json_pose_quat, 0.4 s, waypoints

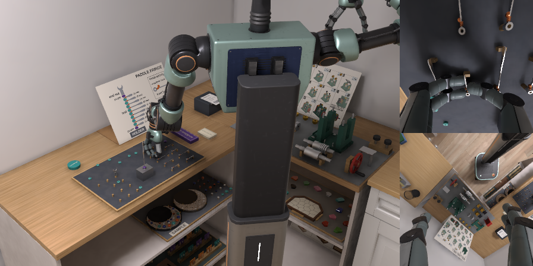R 285 -395 1472, 0 0 -100, 0 100 0, 126, tips 0 -75 146, 12 74 147, -12 74 147. L 457 362 837, -6 16 -98, -85 -53 -3, 1, tips 0 9 129, 12 -9 130, -12 -8 130. Base. Camera -1352 357 2066, 85 -10 -52, -12 -99 0
{"right": {"position": [0.285, -0.395, 1.472], "rotation": [0.001, 0.000, -1.000, 0.000], "gripper": 0.126, "thumb": [0.000, -0.075, 0.146], "index": [0.012, 0.074, 0.147], "middle": [-0.012, 0.074, 0.147]}, "left": {"position": [0.457, 0.362, 0.837], "rotation": [0.057, -0.872, 0.482, 0.067], "gripper": 0.001, "thumb": [0.000, 0.009, 0.129], "index": [0.012, -0.009, 0.130], "middle": [-0.012, -0.008, 0.130]}, "base": [0.000, 0.000, 0.000]}

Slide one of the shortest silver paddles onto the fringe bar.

{"right": {"position": [0.284, -0.395, 1.472]}, "left": {"position": [0.455, 0.362, 0.849], "rotation": [0.057, -0.871, 0.483, 0.068], "gripper": 0.000, "thumb": [0.000, 0.009, 0.128], "index": [0.012, -0.007, 0.129], "middle": [-0.012, -0.007, 0.130]}}
